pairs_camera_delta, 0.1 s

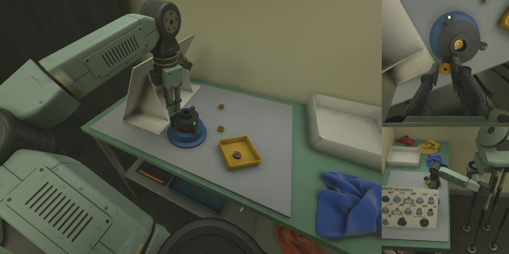R -67 -69 513, 1 71 71, 62 55 -56, 24. Base. Head 18 45. Camera 460, 0 -71 -71

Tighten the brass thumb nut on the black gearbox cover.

position x=-2 y=+1 z=+0 rotation rx=+0.2 ry=-0.8 rz=-0.2 grip=-9 | base forward=+0 left=+0 turn_left=+0.0 | head pan=-0.1 tilt=+0.0
